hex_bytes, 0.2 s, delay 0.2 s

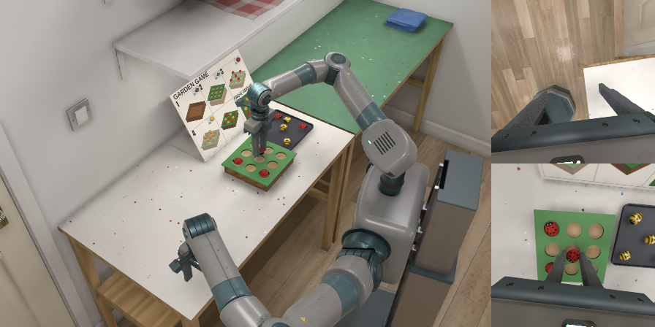R 30 1299 1432, 0 100 0, 64 0 77, 32. L -128 1218 773, 0 100 0, -80 0 60, 128. Base. Camera 1390, -1 69 72, 100 2 0

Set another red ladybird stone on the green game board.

80C7FD8CD800800800D30800800800800800800000800800800
